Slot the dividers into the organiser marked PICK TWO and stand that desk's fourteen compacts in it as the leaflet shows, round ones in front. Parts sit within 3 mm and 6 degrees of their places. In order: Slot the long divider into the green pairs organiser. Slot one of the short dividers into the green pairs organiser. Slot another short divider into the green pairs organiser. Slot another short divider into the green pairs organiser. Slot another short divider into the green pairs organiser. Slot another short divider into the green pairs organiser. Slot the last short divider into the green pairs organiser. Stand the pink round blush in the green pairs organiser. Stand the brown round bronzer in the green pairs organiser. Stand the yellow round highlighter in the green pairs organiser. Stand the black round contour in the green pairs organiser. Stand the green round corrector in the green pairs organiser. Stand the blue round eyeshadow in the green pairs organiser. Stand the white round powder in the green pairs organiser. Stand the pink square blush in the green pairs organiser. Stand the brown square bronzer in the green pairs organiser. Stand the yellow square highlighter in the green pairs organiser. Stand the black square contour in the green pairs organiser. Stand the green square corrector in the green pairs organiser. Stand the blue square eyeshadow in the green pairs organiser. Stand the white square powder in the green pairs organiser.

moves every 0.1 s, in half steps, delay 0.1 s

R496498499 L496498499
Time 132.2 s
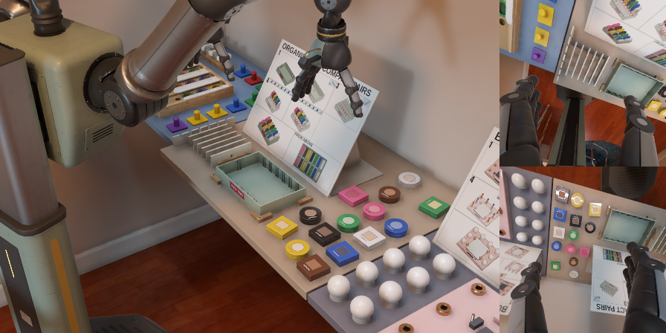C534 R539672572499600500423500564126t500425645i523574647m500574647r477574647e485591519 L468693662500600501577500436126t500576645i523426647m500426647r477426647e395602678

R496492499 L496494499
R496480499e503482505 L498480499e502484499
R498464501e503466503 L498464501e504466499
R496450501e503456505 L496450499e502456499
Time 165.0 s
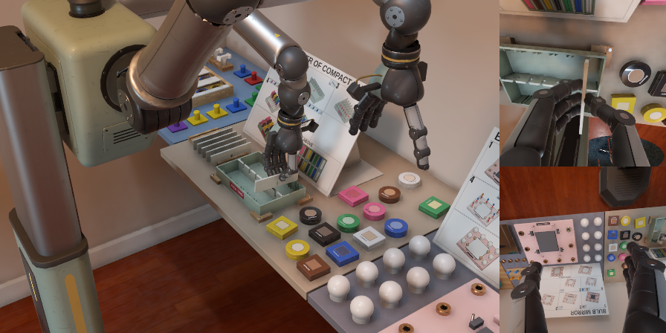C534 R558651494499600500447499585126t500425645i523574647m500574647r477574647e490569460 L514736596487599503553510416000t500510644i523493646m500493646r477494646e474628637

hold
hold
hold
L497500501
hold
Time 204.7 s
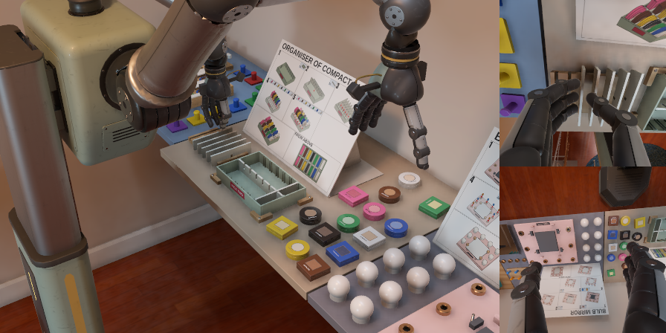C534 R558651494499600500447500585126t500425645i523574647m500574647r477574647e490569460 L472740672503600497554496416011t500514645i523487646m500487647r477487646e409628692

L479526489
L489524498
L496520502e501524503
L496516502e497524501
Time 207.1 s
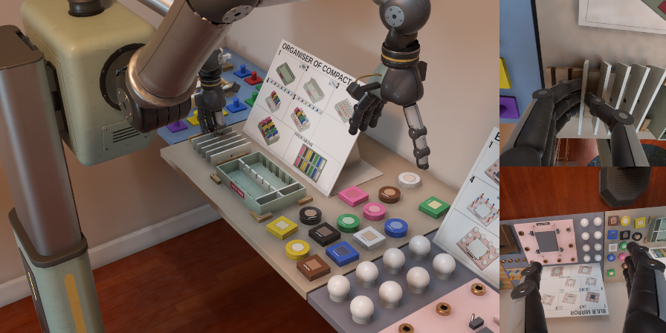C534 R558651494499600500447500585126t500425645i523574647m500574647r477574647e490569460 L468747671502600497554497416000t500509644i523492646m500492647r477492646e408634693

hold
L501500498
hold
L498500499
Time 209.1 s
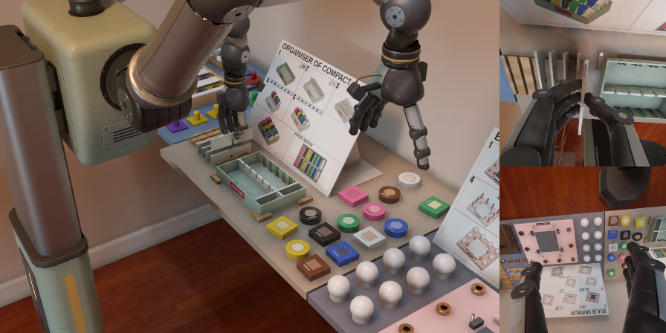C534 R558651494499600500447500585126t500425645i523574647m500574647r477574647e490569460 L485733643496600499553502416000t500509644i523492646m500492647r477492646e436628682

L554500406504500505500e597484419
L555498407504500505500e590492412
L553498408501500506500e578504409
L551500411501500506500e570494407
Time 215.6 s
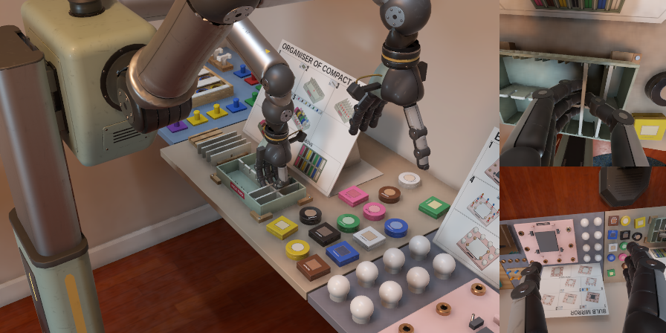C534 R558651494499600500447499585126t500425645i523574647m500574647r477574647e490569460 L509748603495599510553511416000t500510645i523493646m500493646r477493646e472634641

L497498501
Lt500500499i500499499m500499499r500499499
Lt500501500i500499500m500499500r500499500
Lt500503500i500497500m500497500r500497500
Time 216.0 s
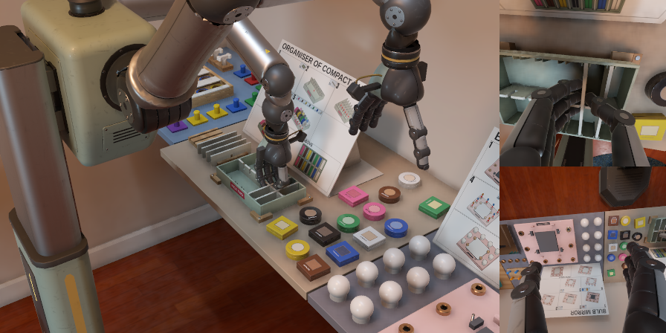C534 R558651494499600500447499585126t500425645i523574647m500574647r477574647e490569460 L509748603495599510553511416003t500511645i523491646m500491647r477491647e472634641

Lt500504500
Lt500504500
Lt500504500i500500499
Li500501500
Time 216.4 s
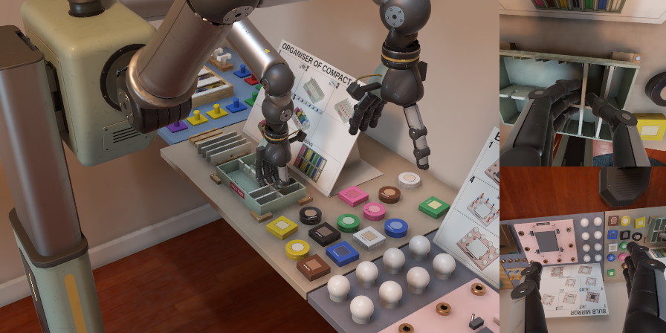C534 R558651494499600500447499585126t500425645i523574647m500574647r477574647e490569460 L509747603495599510554511416008t500513644i523488646m500488647r477488647e472634642

hold
Lt500504501
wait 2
L498488499
L498470499
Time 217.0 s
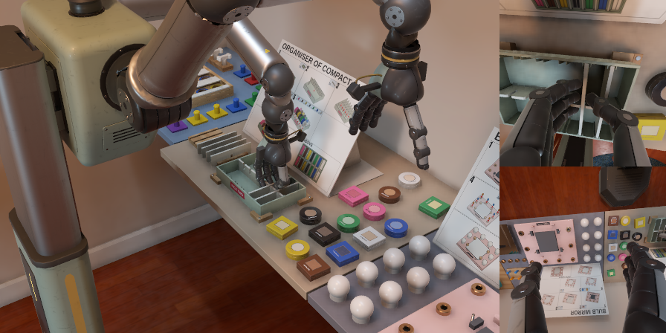C534 R558651494499600500447499585126t500425645i523574647m500574647r477574647e490569460 L509747603495599510554511416009t500514644i523489646m500488647r477488647e472634642

L496462502t500502501
L493466507t500499500i500499500m500499500
L490476515t500498500i500498500r500499500
L486484522498500499500
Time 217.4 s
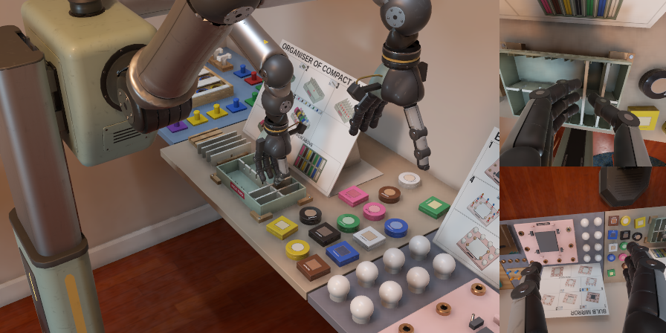C534 R558651494499600500447499585126t500425645i523574647m500574647r477574647e490569460 L509741603496599510554511416012t500517645i523489646m500488647r477488647e471630643

L474492545497500498500
L461498574495500497500
L450500596495500497500
L445500600495500497500
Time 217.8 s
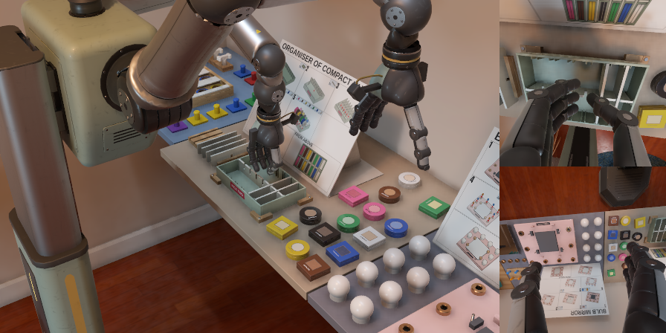C534 R558651494499600500447499585126t500425645i523574647m500574647r477574647e490569460 L504739613497600508554509416010t500515645i523487646m500487647r477487647e465627654

L445498600494500499500
L447498597494500499500e423486575
L447500597495498497500e416488570
L447500597495498497500e408496568
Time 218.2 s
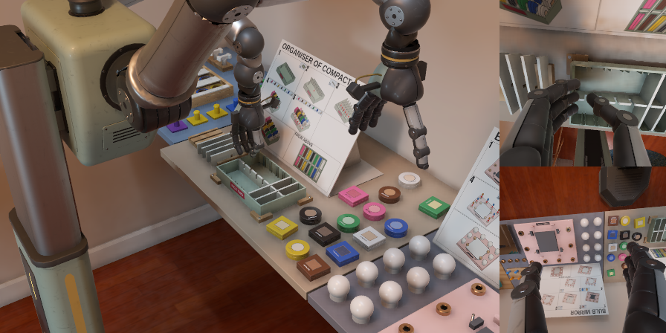C534 R558651494499600500447499584126t500425645i523574647m500574647r477574647e490569460 L493739634499600504554504416010t500515645i523487646m500487647r477487647e448625673

L449500598492500497500e402514564
L448500599494500499500e399512557
L452502585497500498500
L464500562497500498500
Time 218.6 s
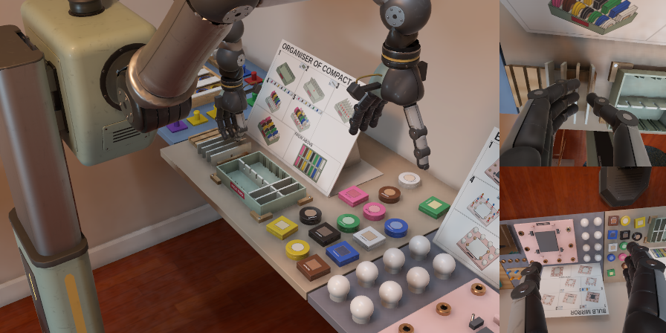C534 R558651494499600500447499585126t500425645i523574647m500574647r477574647e490569460 L481739656501600499555499416010t500515645i523487646m500487647r477487647e427626686

L477498540e453516518
L486498527498500499500e470520510
L490500515e485512505
L496498507
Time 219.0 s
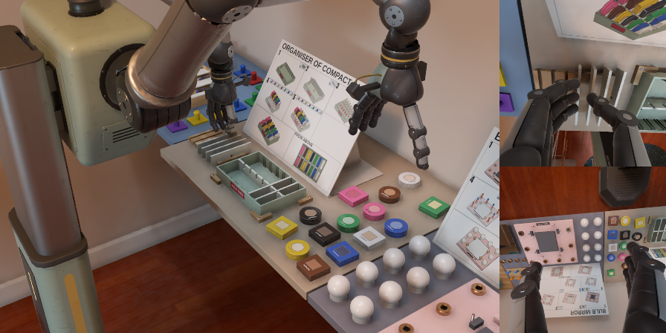C534 R558651494499600500447499585126t500425645i523574647m500574647r477574647e490569460 L476740666502600497554497416010t500515645i523487646m500487647r477487647e416628691

L496498502
hold
hold
L497502498
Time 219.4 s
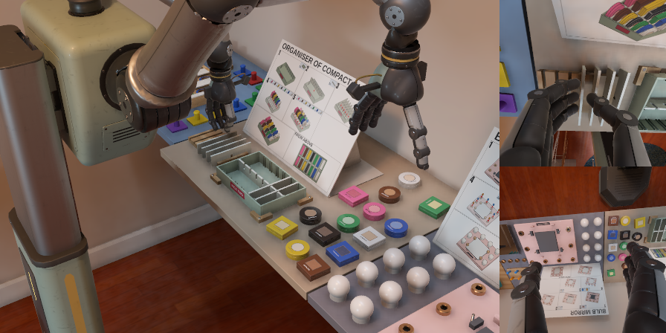C534 R558651494499600500447500585126t500425645i523574647m500574647r477574647e490569460 L475740667502600497554497416010t500515645i523487646m500487647r477487647e414628691

L485510493
L474520489
L479526492
L489524498
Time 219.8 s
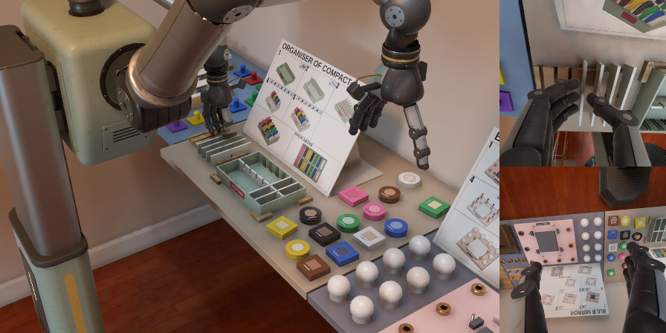C534 R558651494499600500447499585126t500425645i523574647m500574647r477574647e490569460 L472743665502600497554497416010t500515645i523487646m500487647r477487647e413630691

L494520501
L496516502
L498508503
L496504502
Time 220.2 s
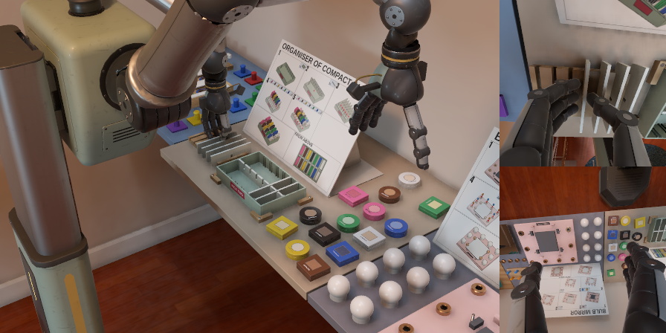C534 R558651494499600500447500585126t500425645i523574647m500574647r477574647e490569460 L471747666502600497554497416010t500515645i523487646m500487647r477487647e413632691

hold
hold
hold
Lt500497500i500502500m500503500r500503500
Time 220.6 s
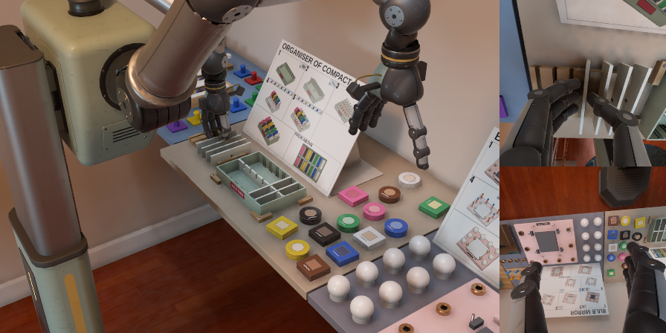C534 R558651494499600500447500585126t500425645i523574647m500574647r477574647e490569460 L471748666502600497554497416010t500515645i523487646m500487647r477487647e413633691

Lt500495500i500504500m500506500r500505500
L500498500r500505500
Lt500501500i500504501m500506500r500505500
Lt500501500i500504501m500505500r500505500
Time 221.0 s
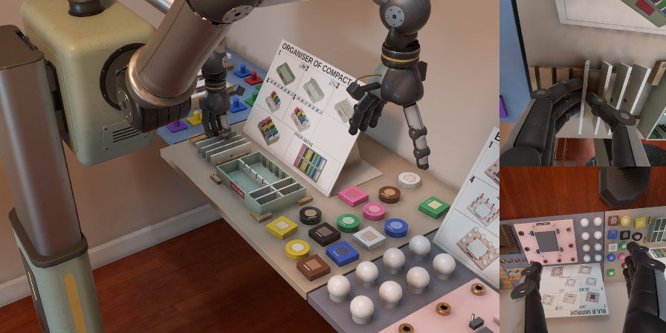C534 R558651494499600500447500585126t500425645i523574647m500574647r477574647e490569460 L471747666502600497554497416003t500512645i523490646m500492647r477491647e413633691

Li500505500m500501499r500502499
L498500499t500490496i500503498m500504498r500503498
Lt500480490i500507495m500508495r500507496
Lt500472484i500511493m500513493r500512494
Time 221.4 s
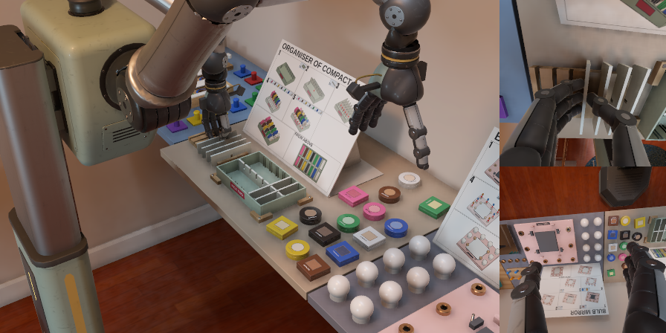C534 R558651494499600500447500585126t500425645i523574647m500574647r477574647e490569460 L471748666502600497554497416001t500513645i523494647m500494647r477493646e413633691

Lt500474485i500512494m500514493r500513494
Lt500475486
L499498497
hold
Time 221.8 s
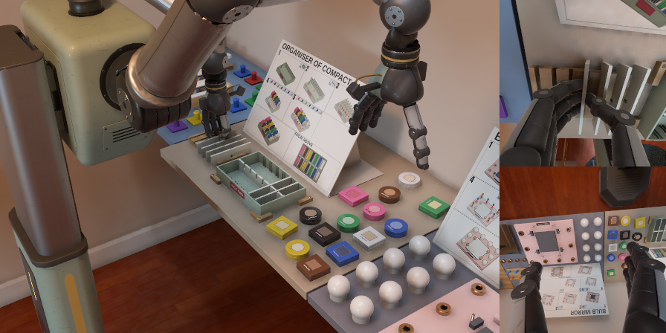C534 R558651494499600500447500585126t500425645i523574647m500574647r477574647e490569460 L471748666502600497554497416000t500510644i523494646m500494646r477493646e414633691

L499500497
hold
hold
L498500499
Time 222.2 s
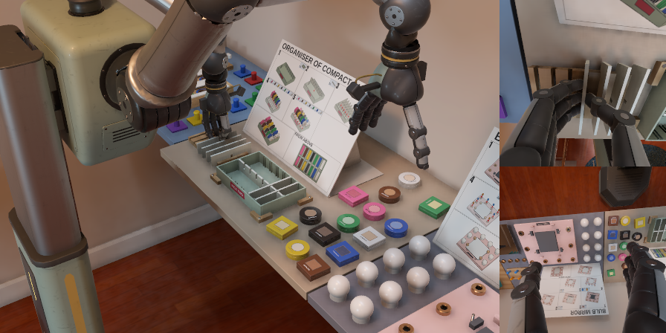C534 R558651494499600500447500585126t500425645i523574647m500574647r477574647e490569460 L472748666502600497554497416000t500510644i523494646m500494646r477493646e414633691

hold
hold
L499482497
L499462497
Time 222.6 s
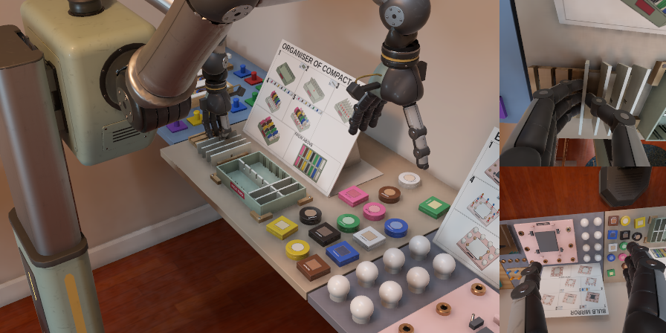C534 R558651494499600500447500585126t500425645i523574647m500574647r477574647e490569460 L471748666501600497554497416000t500510644i523494646m500494646r477493646e414633691

L499442497
L498434496
L501448491
L508472484501500503500
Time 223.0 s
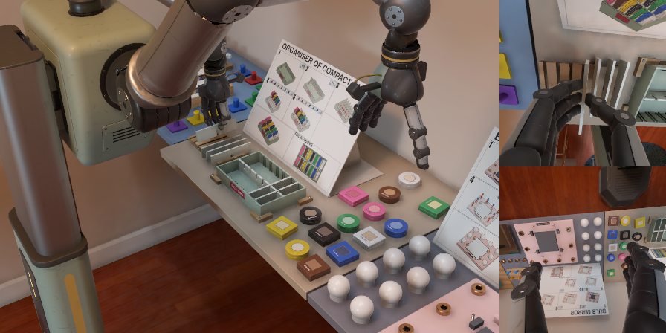C534 R558651494499600500447500585126t500425645i523574647m500574647r477574647e490569460 L472736665502600497554497416000t500510644i523494646m500494646r477493646e411628692

L521488463501500506500e548488487
L535494444501500506500e574490476
L544498426503500507500
L551498411503500507500t500476487m500515493r500514493
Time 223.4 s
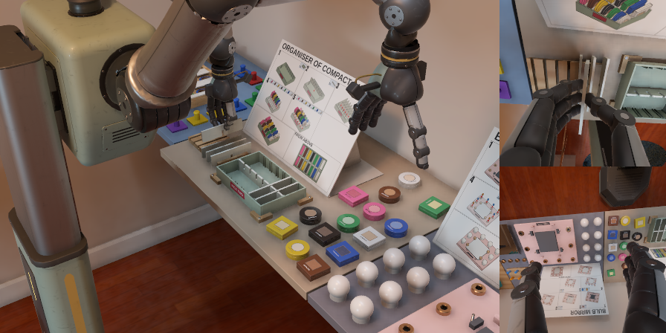C534 R558651495499600500447500585126t500425645i523574647m500574647r477574647e490569460 L478733656499600498555499416000t500510644i523494646m500494646r477493646e420625689

L554498406503500507500
L553500408503502507500
L552500410503502507500
L553500408503500507500
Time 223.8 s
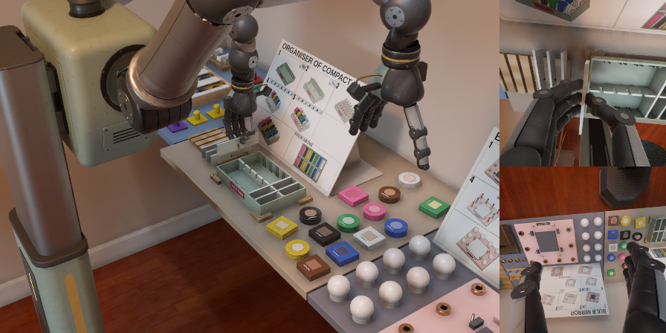C534 R558651494499600500447500585126t500425645i523574647m500574647r477574647e490569460 L490733636493600501554504416000t500510644i523494646m500494646r477494646e441626678

L553498408503500507500e588494416
L551498411501500506500e581484404
L542500425501500506500
L532502442
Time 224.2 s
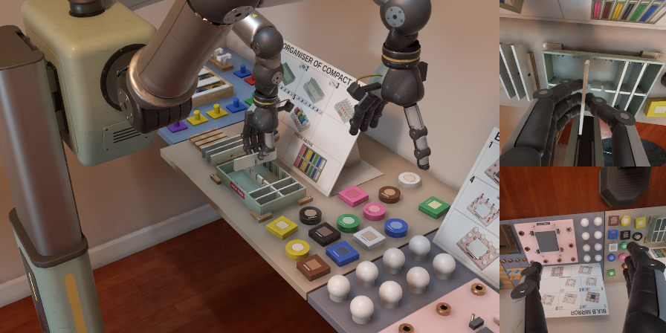C534 R558652494499600500447499585126t500425645i523574647m500574647r477574647e490569460 L501734616488599503553509416000t500510644i523494646m500494646r477494646e460625660

L519502465499500502500
L507508485500500500500
L499506497
L498504499
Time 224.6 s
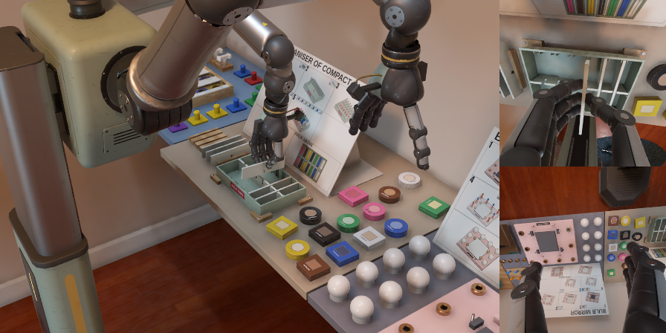C534 R558651494499600500447500585126t500425645i523574647m500574647r477574647e490570460 L505735610487599503553510416000t500510644i523494646m500494646r477494646e467627651

L498502499
hold
L497500501
hold
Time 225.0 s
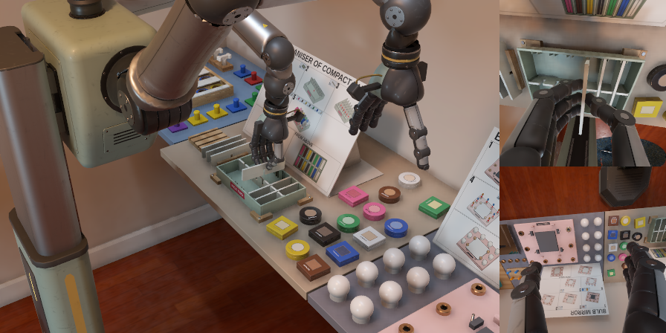C534 R558651494499600500447499585126t500425645i523574647m500574647r477574647e490570460 L506736609487599503553510416000t500510644i523494646m500494646r477494646e467628651

hold
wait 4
L497502501502500501500
L496506502
L496510502502502501500
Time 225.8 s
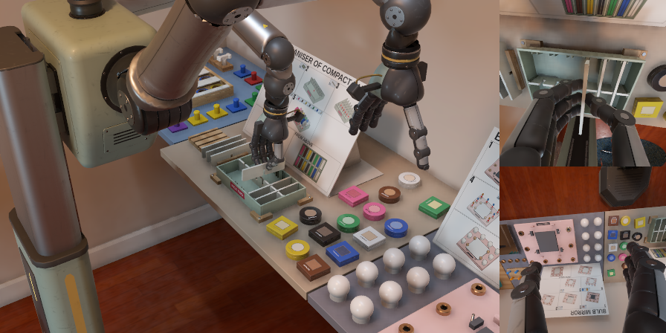C534 R558651494499600500447499585126t500425645i523574647m500574647r477574647e490570460 L506736609487599503553510416000t500510644i523494646m500494646r477494646e467628650

L499510502i500511495r500514493
L497508501
L497508501
L497506501
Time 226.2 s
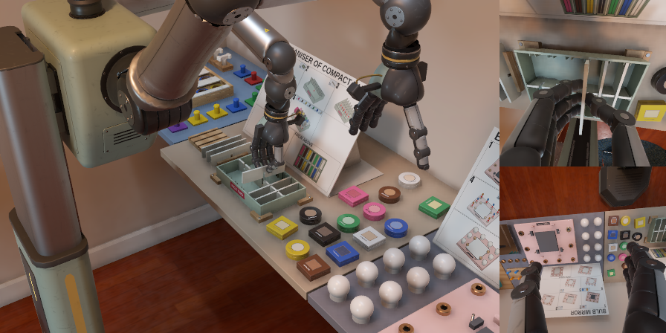C534 R558651494499600500447499585126t500425645i523574647m500574647r477574647e490570460 L506738610486599504552511416000t500510644i523493646m500494646r477494646e468629649

L499504502
L499502502
L499502502
L501500503
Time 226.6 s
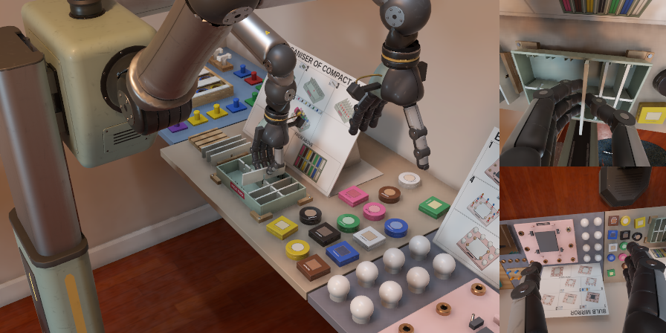C534 R558651494499600500447499585126t500425645i523574647m500574647r477574647e490570460 L506740610486599504552511416000t500510644i523493646m500494646r477494646e468630649

L502498504
hold
L497498501
hold
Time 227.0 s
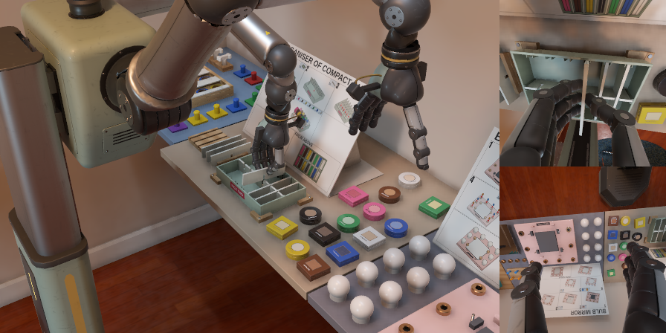C534 R558651494499600500447499585126t500425645i523574647m500574647r477574647e490570460 L506740610486599504552511415000t500510644i523493646m500494646r477494646e468630649

hold
hold
hold
hold
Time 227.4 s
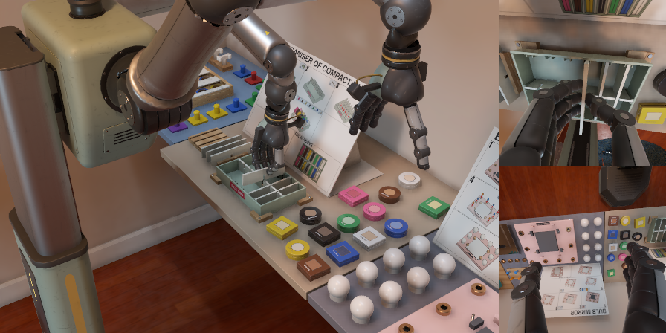C534 R558651494499600500447499585126t500425645i523574647m500574647r477574647e490570460 L506740610486599504552511416000t500510644i523493646m500494646r477494646e468630649

hold
L498500503499500497500
L496502502501502494500
L496502502503502492500
L496502502504502493500
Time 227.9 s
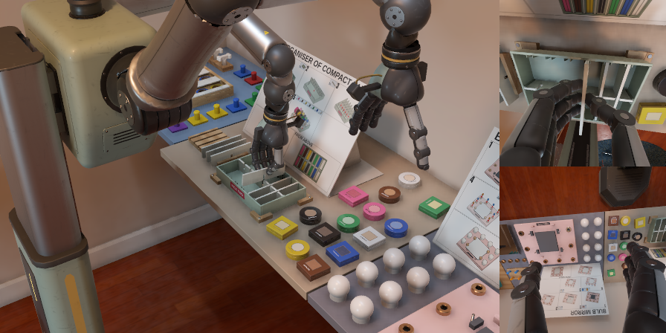C534 R558651494499600500447499585126t500425645i523574647m500574647r477574647e490570460 L506740610488599504552510415000t500510644i523493646m500494646r477494646e468630650

L497504501504500493500
L498504499504500493500
L497506501504500493500
L497508501503500495500
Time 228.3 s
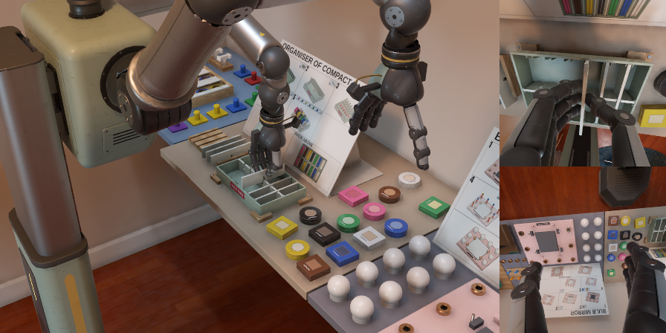C534 R558651494499600500447499585126t500425645i523574647m500574647r477574647e490570460 L505741610492599507552510415000t500510644i523493646m500494646r477494646e467630650

L497510501502500497500
L497512501
L497512501
L497510501
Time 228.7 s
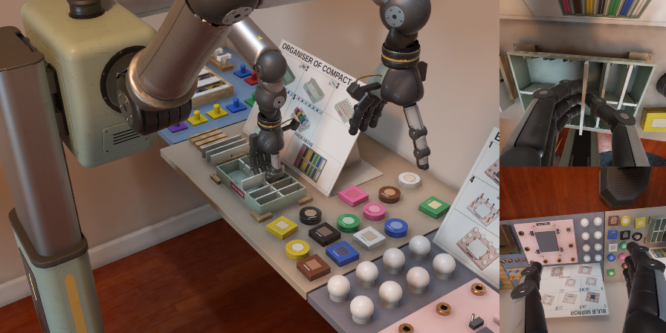C534 R558651494499600500447499585126t500425645i523574647m500574647r477574647e490570460 L505743610495599509552510415000t500510644i523493646m500494646r477494646e468631650

L497508501
L497508501
L497508501
L497508501
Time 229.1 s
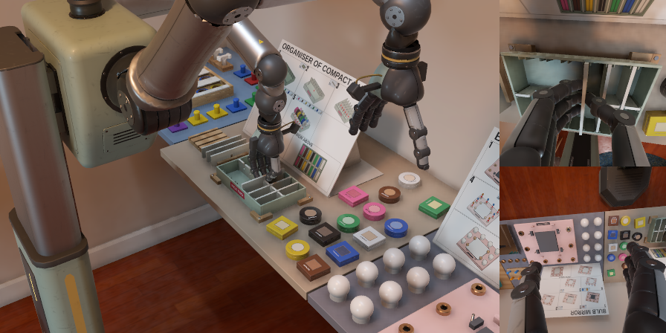C534 R558651494499600500447499585126t500425645i523574647m500574647r477574647e490570460 L505745610495599509552510415000t500510644i523493646m500494646r477494646e468633650

L498508499
L498506499
L497504501
hold
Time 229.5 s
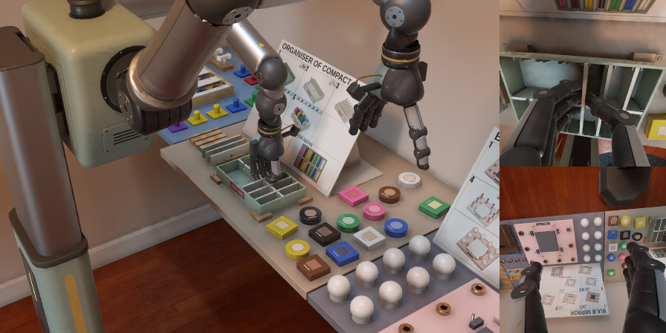C534 R558651494499600500447499585126t500425645i523574647m500574647r477574647e490570460 L505747609495599509552510415000t500510644i523493646m500494646r477494646e468634649

hold
hold
Lt500488495i500506498m500508497r500507497
Lt500499500i500501500m500501500r500501500
Lt500501500i500499500m500499500r500499500
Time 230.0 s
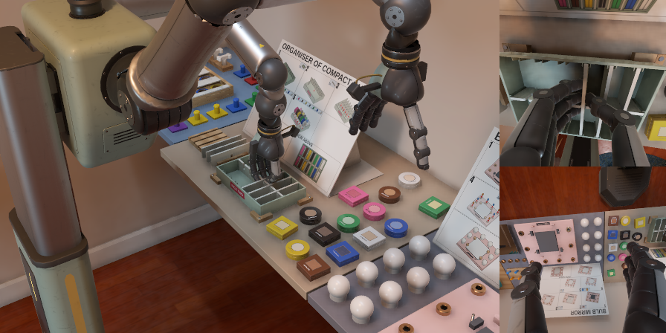C534 R558651494499600500447499585126t500425645i523574647m500574647r477574647e490570460 L505748610495599509552510415000t500511644i523493646m500493647r477494646e468634649

hold
Lt500500499i500499499m500499499r500499499
Lt500501499
Lt500502500i500498500m500498500r500498500
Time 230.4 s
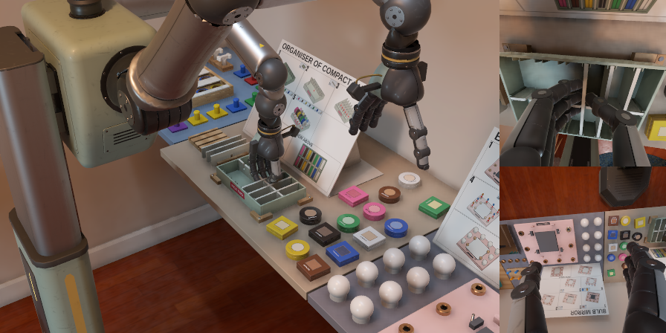C534 R558651494499600500447499585126t500425645i523574647m500574647r477574647e490570460 L505748610495599509552510415004t500513644i523491646m500492646r477492646e468634649

Lt500502500m500498500r500498500
Lt500502500m500499500
hold
hold
L498480499
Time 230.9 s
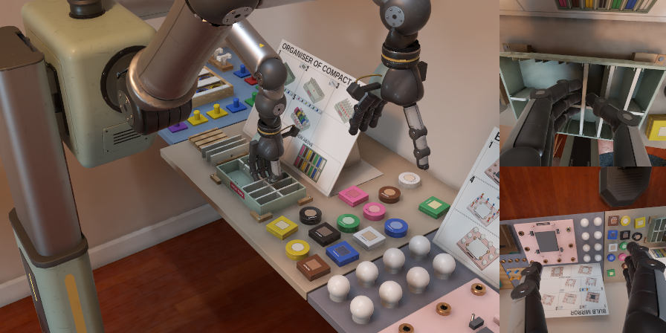C534 R558651494499600500447499585126t500425645i523574647m500574647r477574647e490570460 L505748610495599509552510415006t500514644i523490646m500490646r477490646e468634649

L497464501
L495462504i500499500m500499500r500499500
L494470510t500500501i500498500m500497500r500498500
L490478515498500499500
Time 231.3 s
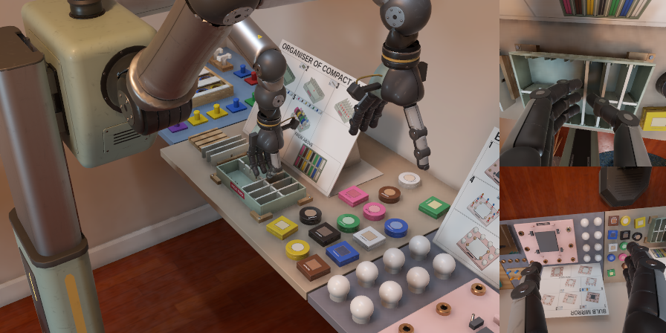C534 R558651494499600500447499585126t500425645i523574647m500574647r477574647e490570460 L505741610495599509552510415007t500515644i523489646m500490646r477490646e467631651

L486486527r500498501
L472494553497500498500i500499500
L458500582495498497500
L450500596493498496500
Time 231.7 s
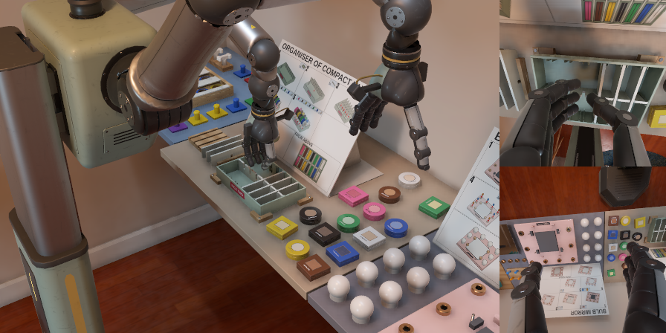C534 R558651494499600500447499585126t500425645i523574647m500574647r477574647e490570460 L501739619496600507553508415010t500515645i523488646m500487646r477487647e462628658

L450500596493500496500
L450500596493500496500e417488573
L450500596492498497500e415490565
L450500596492498497500e412494558
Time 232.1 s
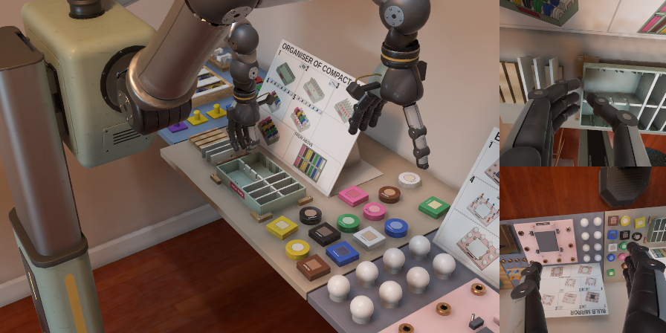C534 R558651494499600500447499584126t500425645i523574647m500574647r477574647e490570460 L490739640499600502554502416010t500515645i523488646m500487646r477487647e445626675

L452500592493500496500e408508553
L459502578495500497500e420520542
L468500555497500498500e440514528
L481500535
